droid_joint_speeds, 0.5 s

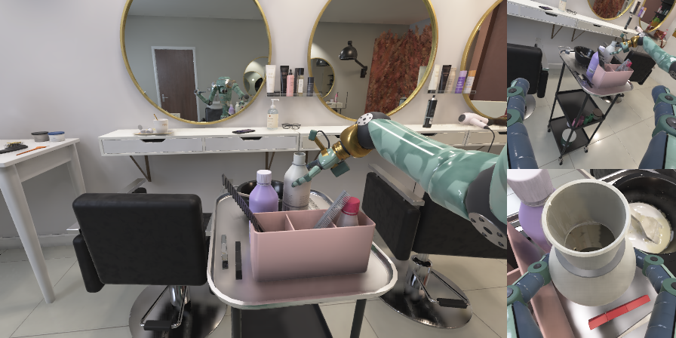R joints -10 42 47 78 81 -75 24, 309 -509 974, 73 23 -65, 34 -94 5, 49, tips 0 -30 96, 0 31 97. L joints 12 13 18 120 100 -92 58, 332 114 1131, 20 -98 -7, -94 -21 27, 83, tips 0 50 96, 0 -49 97. Torso joints 482. Camera 88 -74 1154, 59 -74 -31, -78 -62 0

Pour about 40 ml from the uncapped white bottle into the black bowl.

[0.04, -0.06, -0.10, -0.20, -0.02, 0.05, -0.16, 0.58, 0.000, 0.000, 0.000, 0.000, 0.000, 0.000, 0.00, 0.00, 0.00, 0.00, 0.00, 0.00, 0.00, 0.00, 0.000, 0.000, 0.000, 0.000, 0.000, 0.000, 0.000]
